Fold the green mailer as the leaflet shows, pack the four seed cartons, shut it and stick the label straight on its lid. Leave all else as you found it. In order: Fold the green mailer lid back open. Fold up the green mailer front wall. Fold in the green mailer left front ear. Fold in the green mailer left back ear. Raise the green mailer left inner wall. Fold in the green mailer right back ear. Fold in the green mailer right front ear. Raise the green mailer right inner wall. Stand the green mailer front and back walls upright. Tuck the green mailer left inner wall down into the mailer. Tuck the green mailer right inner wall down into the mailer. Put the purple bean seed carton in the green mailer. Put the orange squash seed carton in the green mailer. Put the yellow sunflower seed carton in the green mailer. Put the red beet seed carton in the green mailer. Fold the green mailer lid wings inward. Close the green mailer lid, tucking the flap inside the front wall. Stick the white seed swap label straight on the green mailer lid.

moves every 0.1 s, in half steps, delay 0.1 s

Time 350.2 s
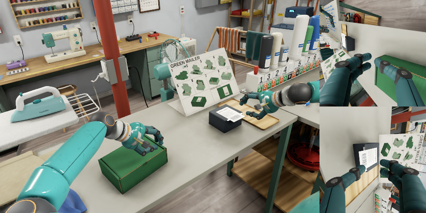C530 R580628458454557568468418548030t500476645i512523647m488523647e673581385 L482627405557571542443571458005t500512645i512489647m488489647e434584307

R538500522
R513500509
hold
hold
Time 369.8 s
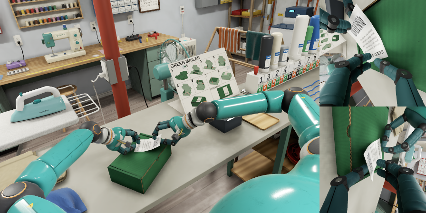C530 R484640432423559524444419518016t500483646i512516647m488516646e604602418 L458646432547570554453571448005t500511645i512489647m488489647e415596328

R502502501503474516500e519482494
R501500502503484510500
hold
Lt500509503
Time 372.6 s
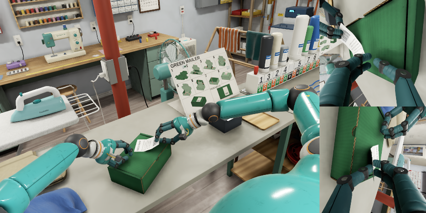C530 R484641432414550511450414506000t500494645i512507647m488507646e608600417 L452646415547571553453571447003t500510645i512489647m488489647e406593313

R490484501
R488482502 Lt500506502
R488482503
R490482503 Lt500506502
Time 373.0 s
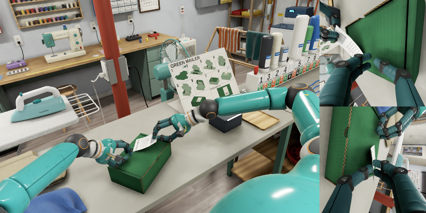C530 R482637432414550511450414506000t500494645i512507647m488507646e606599417 L452646415547571553453571447004t500511645i512489647m488489647e406593313

R488482502
R488482502 Lt500507502
R488482503
R490482503
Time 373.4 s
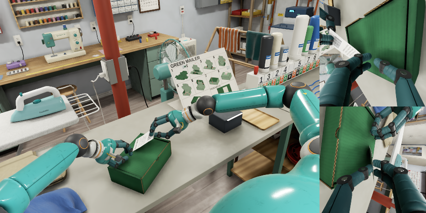C530 R479633433414550511450414506000t500494645i512507647m488507646e604597418 L452646415547571553453571447004t500511645i512489647m488489647e406593313

R490484501
R488488502
R488488502
R488486503 L500508500t500507502
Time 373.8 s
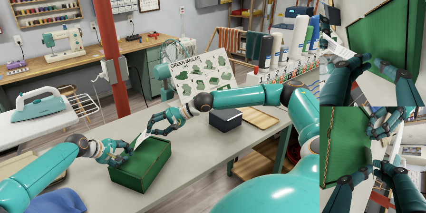C530 R477630433414550511450414506000t500494645i512507647m488507646e602596419 L452646415547570553453571448005t500511645i512489647m488489647e406593313

R490486503
R492486502
R494486502
R496484501
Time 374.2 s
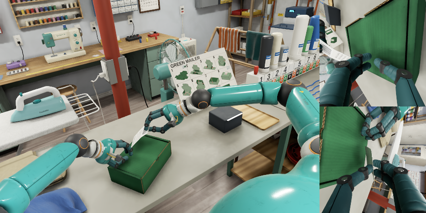C530 R475626433414550511450414506000t500494645i512507647m488507646e600595419 L452646415547570553453571448005t500511645i512489647m488489647e406593313

R496482499 Lt500507503
R498480501
R500480500
R502480501e504484499
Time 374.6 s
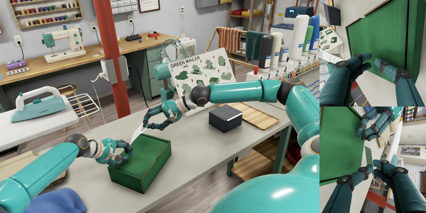C530 R474622433414550511450414506000t500494645i512507647m488507646e599594419 L452646415547570553453571448005t500511645i512489647m488489647e406593313

R502482501e504486499
R500490500e502492499 Lt500508503
hold
hold
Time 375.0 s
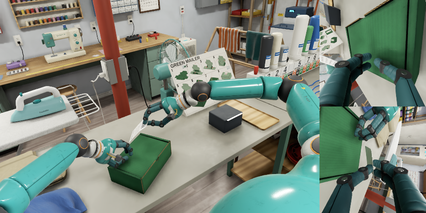C530 R475619433414550511450414506000t500494645i512507647m488507646e600591419 L452646415547570553453571448005t500511645i512489647m488489647e406593313

R501500502
hold
R498502501500502500500 L500506500
R495508491500512500500 L499492496
R494512479500524500500 L495478491498498501500
R493512475500532500500 L487470483500492500500t500505501
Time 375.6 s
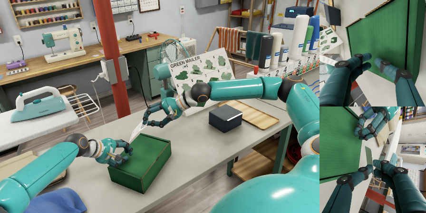C530 R474620432415550514450414508000t500494645i512507647m488507646e599592419 L452645415547571553453571447007t500514647i512489647m488489647e406593312

R493512475498534501500 L484470480500488500500t500497499
R491512478498532501500 L489484484500492500500t500494498
R492512479500530500500 Lt500494498
R495516483500524500500
